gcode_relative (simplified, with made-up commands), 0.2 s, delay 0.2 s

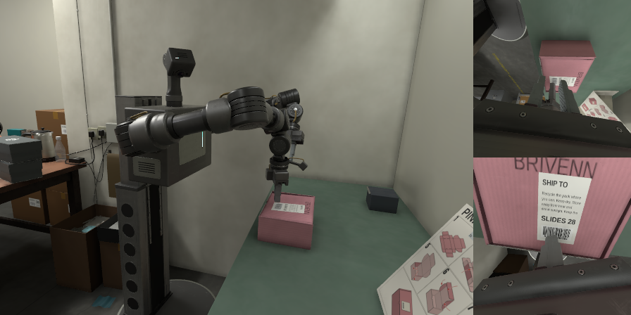R 483 -5 115, 0 7 -100, 40 -92 -7, 0. L 475 191 224, 0 -49 -87, 99 -15 8, 26. Base. Camera 663 -970 493, -33 92 -23, 94 34 3

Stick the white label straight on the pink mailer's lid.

T1 G91 G1 X-0.4 Y-0.1 Z0.7
